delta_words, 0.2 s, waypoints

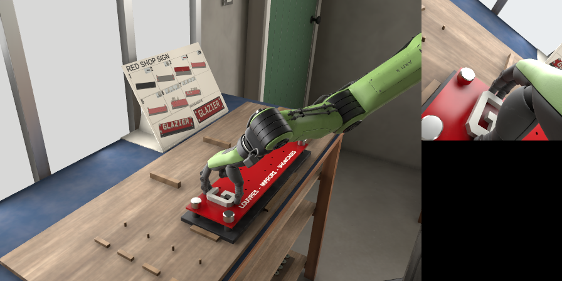R 33 513 730, 1 100 2, -84 0 54, 66, tips 15 8 124, 23 89 126, 7 88 125, -10 43 56. Base. Camera 579, 0 45 89, 100 -1 0

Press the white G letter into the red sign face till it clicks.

R right 1 up 1 open 2t500498500i500502500m500502500r500500500 B500500500
